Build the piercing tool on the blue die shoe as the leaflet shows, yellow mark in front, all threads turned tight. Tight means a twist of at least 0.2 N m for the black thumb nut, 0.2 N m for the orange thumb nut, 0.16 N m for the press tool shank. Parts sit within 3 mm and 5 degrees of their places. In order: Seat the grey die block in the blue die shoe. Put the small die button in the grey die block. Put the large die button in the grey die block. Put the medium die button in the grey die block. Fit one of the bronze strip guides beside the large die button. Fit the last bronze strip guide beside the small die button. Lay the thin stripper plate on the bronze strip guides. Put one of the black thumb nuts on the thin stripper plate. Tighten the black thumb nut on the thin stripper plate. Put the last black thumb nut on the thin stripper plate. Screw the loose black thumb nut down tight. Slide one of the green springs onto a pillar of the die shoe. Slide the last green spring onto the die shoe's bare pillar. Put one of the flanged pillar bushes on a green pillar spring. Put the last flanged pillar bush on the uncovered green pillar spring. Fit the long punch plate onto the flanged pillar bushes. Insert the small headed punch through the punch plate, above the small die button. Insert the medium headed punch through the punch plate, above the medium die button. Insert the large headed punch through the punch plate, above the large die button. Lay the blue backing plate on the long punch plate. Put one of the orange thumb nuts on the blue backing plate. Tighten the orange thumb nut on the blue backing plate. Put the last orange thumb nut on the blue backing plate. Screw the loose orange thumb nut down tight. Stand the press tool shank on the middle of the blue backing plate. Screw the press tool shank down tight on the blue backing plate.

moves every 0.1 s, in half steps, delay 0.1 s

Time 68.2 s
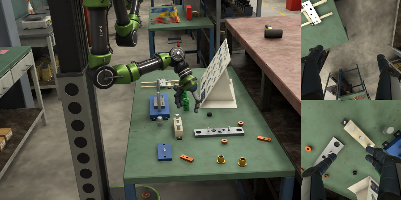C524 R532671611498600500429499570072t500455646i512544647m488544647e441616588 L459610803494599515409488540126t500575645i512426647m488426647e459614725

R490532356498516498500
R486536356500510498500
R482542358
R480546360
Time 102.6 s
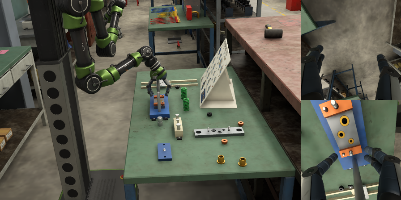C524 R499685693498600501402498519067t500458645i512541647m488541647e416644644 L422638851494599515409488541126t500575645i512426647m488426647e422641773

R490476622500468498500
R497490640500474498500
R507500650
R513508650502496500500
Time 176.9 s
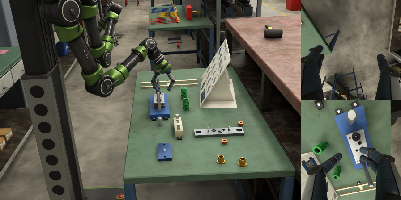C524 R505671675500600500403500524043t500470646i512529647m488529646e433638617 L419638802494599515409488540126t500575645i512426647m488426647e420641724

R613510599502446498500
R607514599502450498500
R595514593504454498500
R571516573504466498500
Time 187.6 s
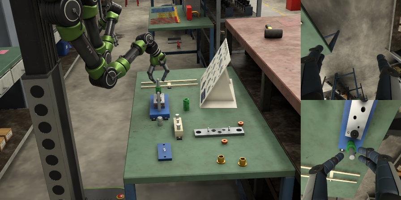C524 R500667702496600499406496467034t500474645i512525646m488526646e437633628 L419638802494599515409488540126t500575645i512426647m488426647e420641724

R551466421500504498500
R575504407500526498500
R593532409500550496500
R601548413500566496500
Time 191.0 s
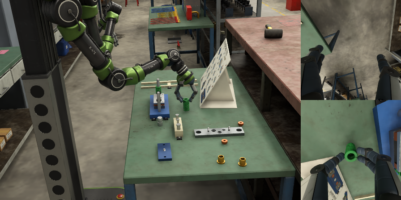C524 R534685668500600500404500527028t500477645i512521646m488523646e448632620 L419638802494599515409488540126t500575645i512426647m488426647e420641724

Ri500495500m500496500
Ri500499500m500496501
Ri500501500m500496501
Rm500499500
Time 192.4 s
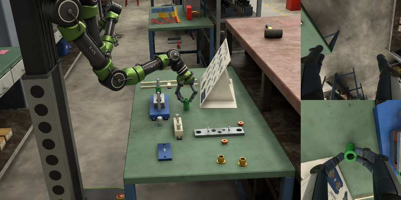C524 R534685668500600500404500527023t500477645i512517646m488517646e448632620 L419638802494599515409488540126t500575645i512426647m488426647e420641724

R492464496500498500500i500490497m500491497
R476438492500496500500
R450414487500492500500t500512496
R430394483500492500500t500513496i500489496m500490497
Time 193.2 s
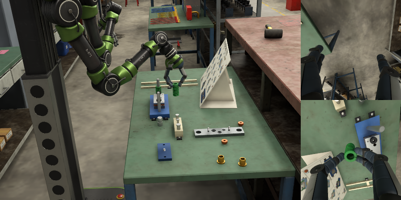C524 R520662665501600501403501522023t500477645i512517646m488517646e441636616 L419638802494599515409488540126t500575645i512426647m488426647e419641724

R388426457500472502500
R396464459500468502500
R424496469500474502500
R454514480500482502500
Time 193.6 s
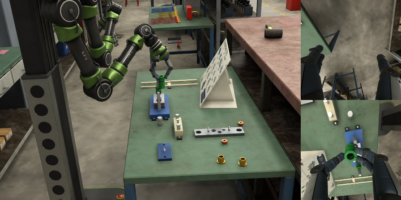C524 R503648659500600502400500509022t500478645i512517647m488517646e432640611 L419638802494599515409488540126t500575645i512426647m488426647e420641724

hold
R492506496
hold
hold
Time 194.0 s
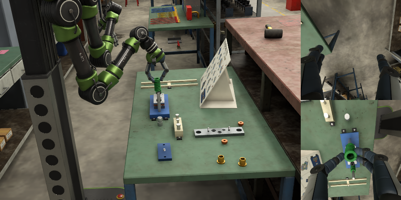C524 R498650657499600502400499501022t500478645i512517647m488517646e427642607 L419638802494599515409488540126t500575645i512426647m488426647e420641724

R496498498
hold
hold
hold
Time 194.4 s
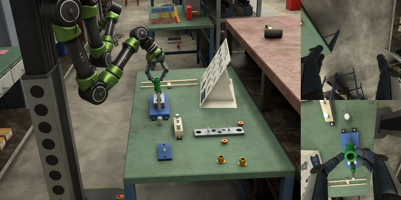C524 R497650657499600502400499501022t500478645i512517647m488517646e427642607 L419638802494599515409488540126t500575645i512426647m488426647e420641724

hold
R500500498498500500500
R502502498
R502504498496500500500
R502506498
R500506498
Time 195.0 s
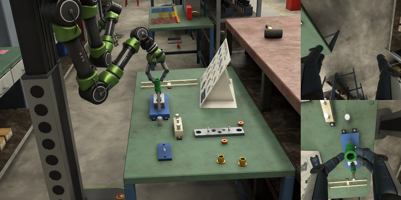C524 R498651657499600500400499501022t500478645i512517647m488517646e428642607 L419638802494599515409488540126t500575645i512426647m488426647e420641724

R500508498
R498508498
R498508498t500513496i500487495m500490497
R498508498
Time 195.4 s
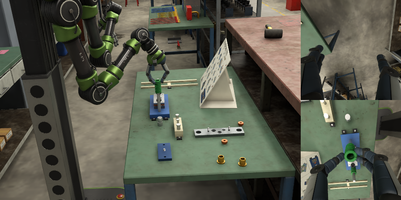C524 R498652657499600500400499501022t500478645i512517647m488517646e427642607 L419638802494599515409488540126t500575645i512426647m488426647e420641724

R498506498
R498504498
R498500498500500500500
hold
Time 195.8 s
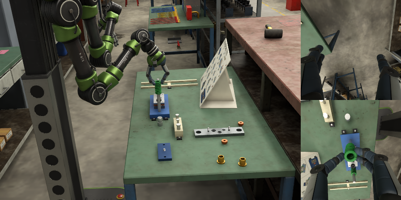C524 R498654657499600500400499501023t500478645i512517647m488517647e427642606 L419638802494599515409488540126t500575645i512426647m488426647e420641724

R498498498
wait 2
R498516498
R498536498
R496554498
R496560498
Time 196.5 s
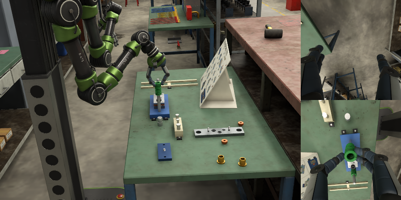C524 R498655657499600499400499501023t500478645i512517647m488517647e426642605 L419638802494599515409488540126t500575645i512426647m488426647e420641724

R498564496
R498566498
R498566498
R498562498
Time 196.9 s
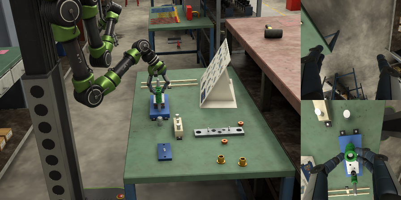C524 R498666657499600499400499501023t500478645i512517647m488517647e423643602 L419638802494599515409488540126t500575645i512426647m488426647e420641724

R498548498
R498536498
R498526498
R498518498
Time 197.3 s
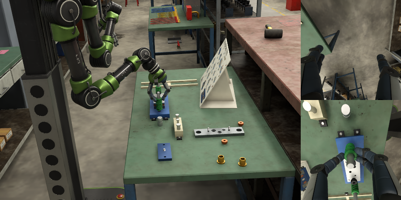C524 R498676657499600499400499501023t500478645i512517647m488517647e420643600 L419638802494599515409488540126t500575645i512426647m488426647e420641724

R498510498
hold
hold
R498502498t500510497i500490496m500492497
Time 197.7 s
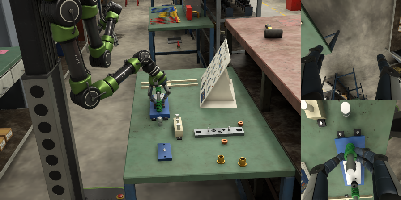C524 R498679657499600499400499501022t500478645i512517646m488517646e420643600 L419638802494599515409488540126t500575645i512426647m488426647e420641724

Rt500503499i500497499m500497499
Rt500499500i500501500m500501500
Rt500498500i500502500m500502500
Rt500497500i500503500m500504500
Rt500497500i500504500m500504500
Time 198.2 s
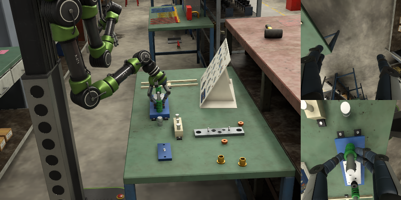C524 R498680657499600499400499501026t500475645i512518646m488519647e420643600 L419638802494599515409488540126t500575645i512426647m488426647e420641724

Ri500503500
Rt500500501i500505500m500504500
Rt500501500
Rt500501500
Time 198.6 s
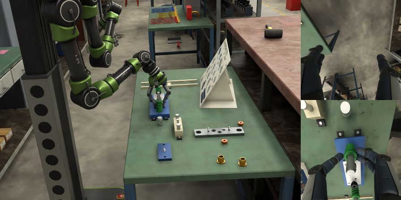C524 R498680657499600499400499501033t500473645i512522646m488523647e420643600 L419638802494599515409488540126t500575645i512426647m488426647e420641724

hold
Ri500501500m500501500
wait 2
R498478498
R498456498
R498436498
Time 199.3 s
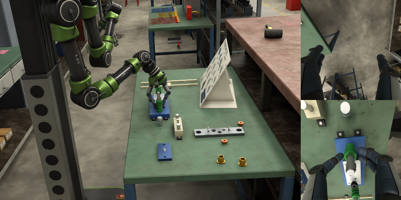C524 R498679657499600499400499501035t500474645i512525646m488525647e420643600 L419638802494599515409488540126t500575645i512426647m488426647e420641724

R498428498
R498424496500498500500
R500426488500496500500
R508436454500488500500
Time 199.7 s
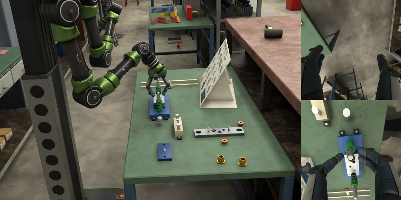C524 R498668657499600500400499501035t500474645i512525646m488525647e422643602 L419638802494599515409488540126t500575645i512426647m488426647e420641724

R519454418500484500500
R535480388500490500500
R551502373500502500500
R563520371500514500500
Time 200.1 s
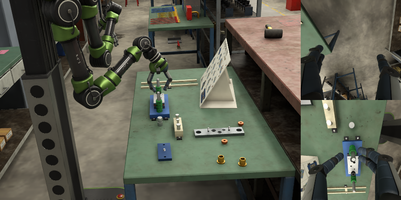C524 R502659646499600500400499494035t500474645i512525646m488525647e422643600 L419638802494599515409488540126t500575645i512426647m488426647e420641724

R569528373498524500500
R573534375498532498500
R575534377498538498500
R575536377498540498500
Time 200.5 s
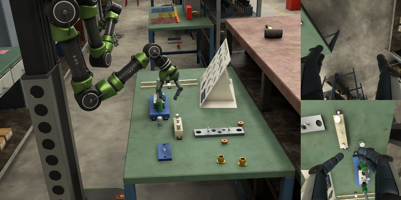C524 R513663624498600500400498506035t500474645i512525646m488525647e423643597 L419638802494599515409488540126t500575645i512426647m488426647e420641724

R573536377500542498500
R573534375500542498500
R573534373498542498500
R573532373498540498500
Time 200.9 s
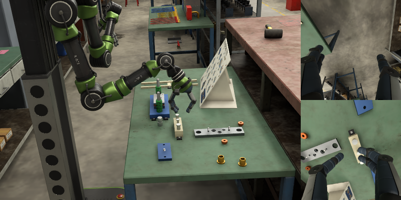C524 R524669606499600500404499526035t500474645i512525646m488525647e430642595 L419638802494599515409488540126t500575645i512426647m488426647e420641724

R571532373498540498500
R569530371498538498500
R567528369498538498500
R565526369498536498500
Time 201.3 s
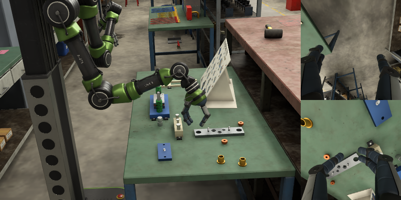C524 R537675585499600501412499548035t500474645i512525646m488525647e440640592 L419638802494599515409488540126t500575645i512426647m488426647e420641724

R563526369498532498500
R561524377500528498500
R555524387500522496500
R543526416498516496500
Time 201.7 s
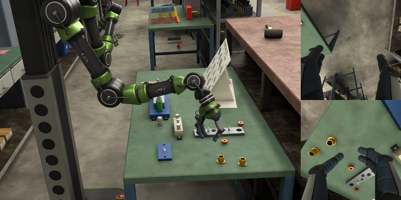C524 R549680560499600501425499566035t500474645i512525646m488525647e452635585 L419638802494599515409488540126t500575645i512426647m488426647e420641724

R527528444
R514520474498504498500
hold
R500502498
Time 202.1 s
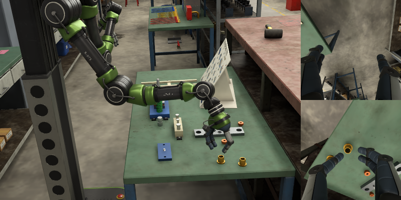C524 R555684549500600500430500571035t500474645i512525646m488525647e459631581 L419638802494599515409488540126t500575645i512426647m488426647e419641724

hold
hold
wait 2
R504510496
R508522492
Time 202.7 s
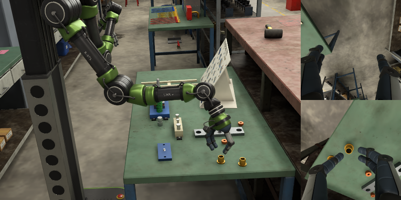C524 R556685548500600500430500572035t500474645i512525646m488525647e459630581 L419638802494599515409488540126t500575645i512426647m488426647e420641724

R508534492
R506540494
R502538498
R500532500
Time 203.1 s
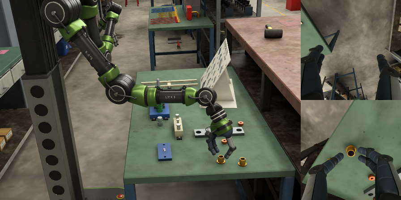C524 R557691547500600500430500572035t500474645i512525646m488525647e461629580 L419638802494599515409488540126t500575645i512426647m488426647e420641724

R498520500
hold
hold
hold
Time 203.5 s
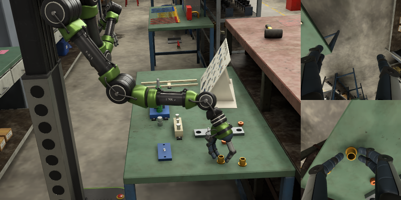C524 R558694547500600500430500572035t500474645i512525646m488525647e461629580 L419638802494599515409488540126t500575645i512426647m488426647e419641724

Rt500503500i500496500m500496500
Rt500504500i500495500m500495500
Rt500504500m500495500
Rt500504500i500495500m500495500
Rt500504500i500495500m500495500
Rt500504500i500495500m500495500
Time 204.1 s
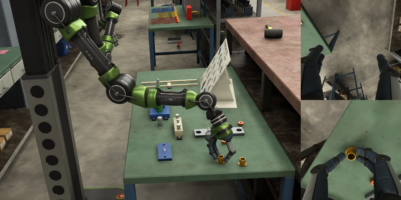C524 R558695547500600500430500572025t500478645i512520646m488520647e461629580 L419638802494599515409488540126t500575645i512426647m488426647e420641724

Rt500504500i500495500m500495500
Rt500504500i500495500m500495500
Rt500499500i500498500m500500499
Rt500504498i500497498m500496498
Rt500509496i500494497m500493497
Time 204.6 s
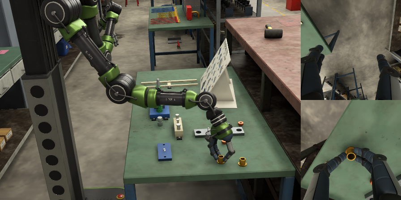C524 R558694547500600500430500572017t500481646i512515647m488516647e461629580 L419638802494599515409488540126t500575645i512426647m488426647e419641724

Rt500513495i500491497m500490497
hold
Ri500492497
Rm500490496
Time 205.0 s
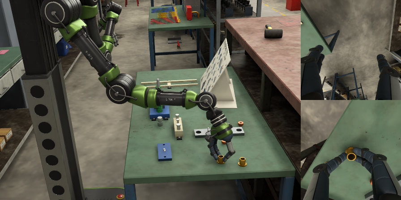C524 R558695547500600500430500572015t500483644i512514646m488515646e461629580 L419638802494599515409488540126t500575645i512426647m488426647e420641724

hold
hold
R496478504
R492458514500498500500
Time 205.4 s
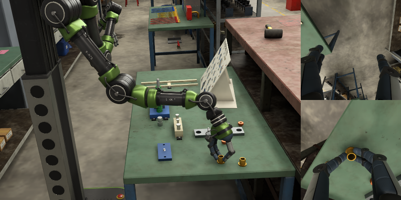C524 R558695547500600500430500572014t500483644i512514646m488515646e461629580 L419638802494599515409488540126t500575645i512426647m488426647e419641724

R478446546500494500500
R465446580500490502500
R453450610502488502500
R449454627502488502500
